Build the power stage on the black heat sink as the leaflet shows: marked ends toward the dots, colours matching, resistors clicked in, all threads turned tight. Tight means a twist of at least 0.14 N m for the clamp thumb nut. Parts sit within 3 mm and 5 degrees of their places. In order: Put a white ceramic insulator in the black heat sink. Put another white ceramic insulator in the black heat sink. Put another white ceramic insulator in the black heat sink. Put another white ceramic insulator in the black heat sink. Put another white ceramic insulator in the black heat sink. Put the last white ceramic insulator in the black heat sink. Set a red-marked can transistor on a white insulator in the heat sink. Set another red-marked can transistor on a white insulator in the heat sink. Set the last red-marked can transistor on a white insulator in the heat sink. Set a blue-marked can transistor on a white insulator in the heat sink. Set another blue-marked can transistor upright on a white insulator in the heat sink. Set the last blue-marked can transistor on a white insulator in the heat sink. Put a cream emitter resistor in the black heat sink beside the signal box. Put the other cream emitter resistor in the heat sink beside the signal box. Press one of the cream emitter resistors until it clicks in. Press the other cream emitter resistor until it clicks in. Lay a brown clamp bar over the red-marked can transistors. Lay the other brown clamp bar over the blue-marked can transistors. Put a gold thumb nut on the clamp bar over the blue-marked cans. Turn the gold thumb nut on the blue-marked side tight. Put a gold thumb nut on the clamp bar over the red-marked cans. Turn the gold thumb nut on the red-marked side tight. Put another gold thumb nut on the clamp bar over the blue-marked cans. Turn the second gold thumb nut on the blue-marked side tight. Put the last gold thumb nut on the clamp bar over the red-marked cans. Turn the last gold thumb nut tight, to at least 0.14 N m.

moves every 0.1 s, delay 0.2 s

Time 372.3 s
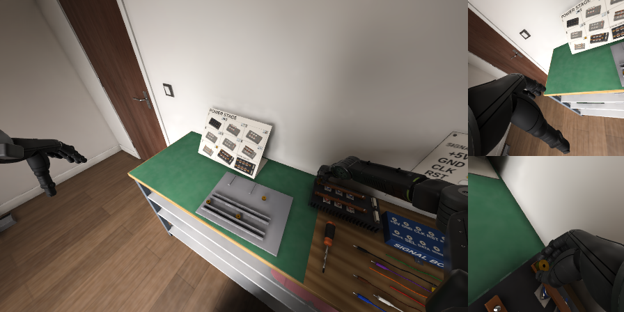C541 R605643374500600498529502596013t510527604i520551606m505552606r492534549l482534544e612566286 L406563311500600499513499401081t513510603i518411604m503410605r489410602l476412586e370543226

R500498500501567499500
R500499500501568499500r499501499l500501499e458512538
R499499499500568499500e448510542
R499499499500563499500e441506542
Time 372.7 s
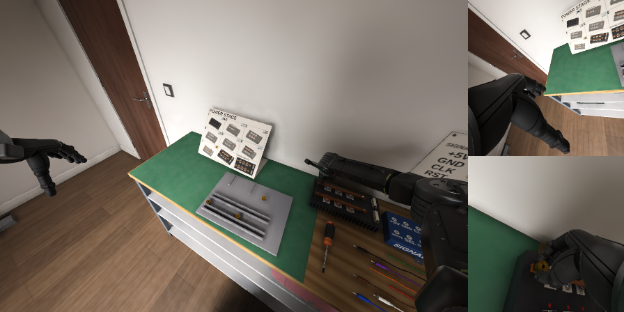C541 R605643375499600500586501550013t512525605i520550606m505551605r492535548l482535543e603569295 L406563311500600500513500401081t513510603i518411604m503410605r489410602l476412586e370543227

R498498499500545499500
hold
hold
hold
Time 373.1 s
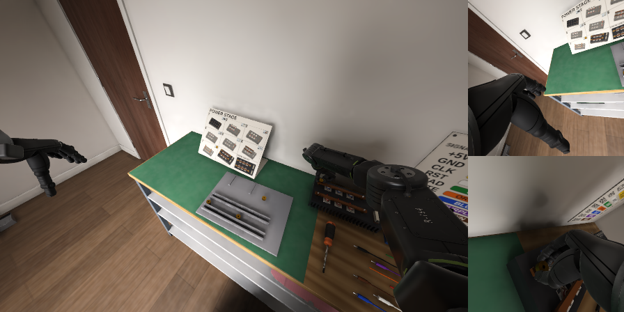C541 R606643375501600500600499496013t511526604i520550605m505552606r491536547l482535542e589570305 L406564311500600500513500401081t513510603i518411604m503410605r489410602l476412586e371543226

hold
Ri499494498
R499499499499499501500t502507498i499497499m500496498
R499498499499496501500t500499500i500501500m500499500e501495501
R499498499500484501500m500501500
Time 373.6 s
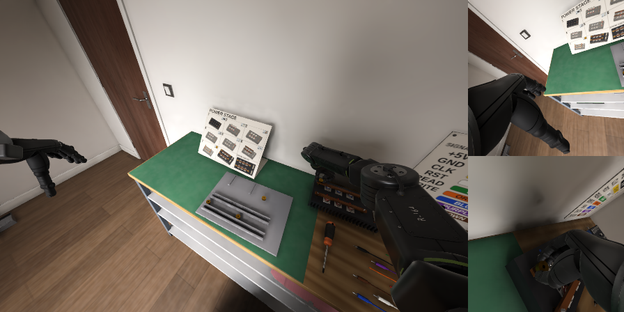C541 R605643375501600500600499494013t511526604i520550606m505552606r491536547l482535542e587570306 L406563311500600500513500401081t513510603i518411604m503410605r489410602l476412586e370543226

R499499498500469501500t500498500i500501500m500501500e528483487
R499500498499453501500t500498500i500502500m500502499
R500500497499440500500t500496500i500504500m500503499
R500500497500433500500t501496500i500506500m500504500r500498502l500499501
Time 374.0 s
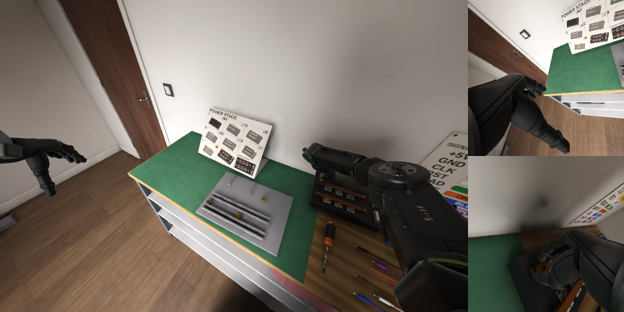C541 R605643375501600500599499517017t511524605i520552606m505554606r491536547l482535542e596565302 L406563311500600500513499401081t513510603i518411604m503410605r489410602l476412586e371543226

R500500497500430501500m500503500r500499505l501498505
R500500497500435501500t501500500r500499505l500499503
R500499497500440501500r500500503l500500504
R501499498501446501500r500500502l500499503
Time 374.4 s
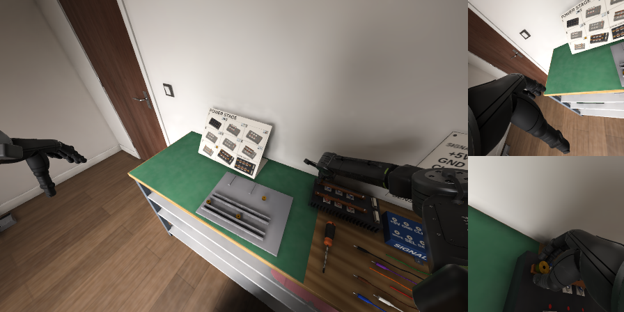C541 R605643375500600499560501580025t512520605i520557606m505558606r491534550l482534545e608562291 L406563311500600500513500401081t513510603i518411604m503410605r489410602l476412586e370543227

R502498500501452500500r500500502l501499503
R502497501502458500500l501499502
R502497501502461500500r500500502
R501498501501457500500l500500501e493531500
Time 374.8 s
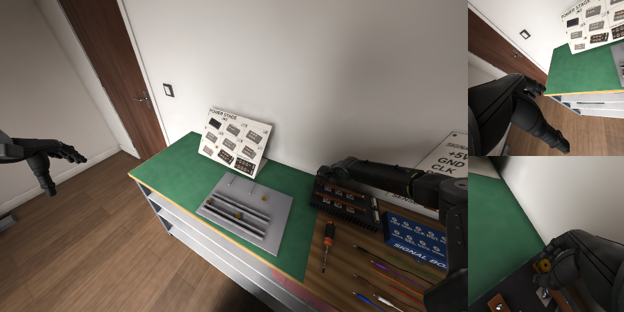C541 R605644374500600498502502600025t512521605i520558606m505558606r491534553l482533549e611563287 L406563311500600500513500401081t513510603i518411604m503410605r489410602l476412586e370543227

R501498500501448501500
R500499498501449502500r500500501
R498500498502464503500
R497500498
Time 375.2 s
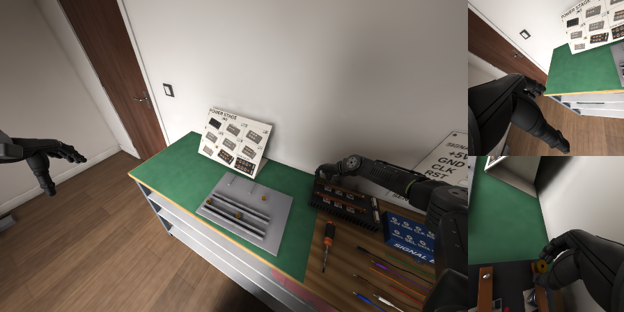C541 R606643375502600498452503588025t512521605i520558606m505558606r491534555l482533550e607572290 L406563311500600500513500401081t513510603i518411604m503410605r489410602l476412586e370543227

hold
hold
hold
Rt500502500i500497500m500498500
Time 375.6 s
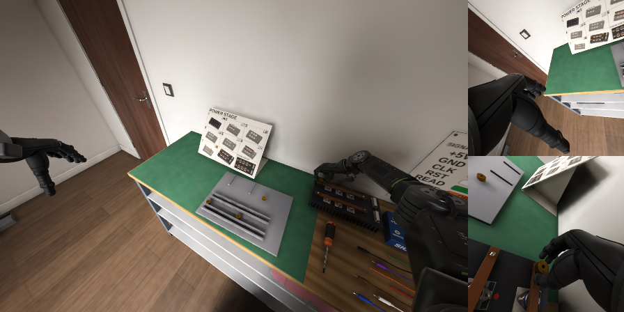C541 R605643375499600500433500574025t512521605i520558606m505558606r491534556l482533550e603575292 L406563311500600500513500401081t513510603i518411604m503410605r489410602l476412586e371543226

R500499499t500505500i500493500m500494500
Rt500505500
Rt500505500i500493500m500494500
Rt501500500i500496500m500494500
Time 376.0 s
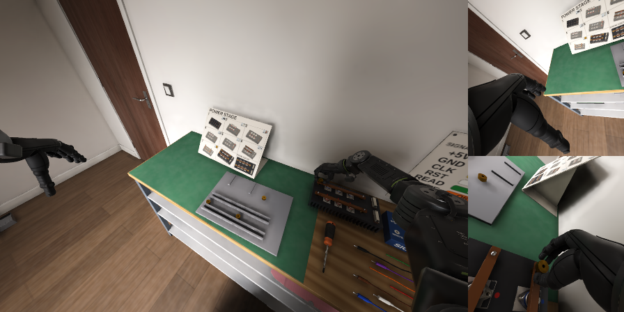C541 R605643375499600500433500574018t512524605i520554606m505555606r491534556l482533550e603575292 L406563311500600500513500401081t513510603i518411604m503410605r489410602l476412586e370543227

Rt500502499i500497499m500498499
Rt501508498i499495498m500497498r500500499l500500499
Rt501514496i498493497m500495497r500500497l500500498
R500499498500501500500l501500498
R501499499500516499500l501501498
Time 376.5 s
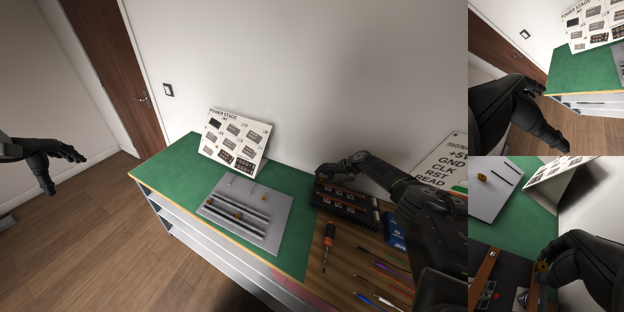C541 R605643375499600500433500574014t513525605i520551606m505552605r491534555l482533550e603575292 L406563311500600500513500401081t513510603i518411604m503410605r489410602l476412586e370543226

R501499499500535499500r500500498l501501498
R500498499500547499500i499492498r500500498
R500498499502549500500t501513496i498491497m500494498r500500498l500500498
R499499499502547501500r500500498l500500498
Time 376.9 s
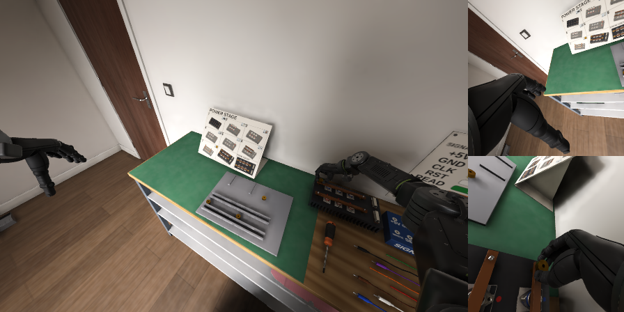C541 R606643375501600498452502588013t513526604i520552606m505551605r492534552l483534547e610571287 L406563311500600500513500401081t513510603i518411604m503410605r489410602l476412586e371543227

R498499499502546501500r500500498
R499499499502548501500r500500498l500500498
R499498500502551500500
R500498500502556500500e486502517
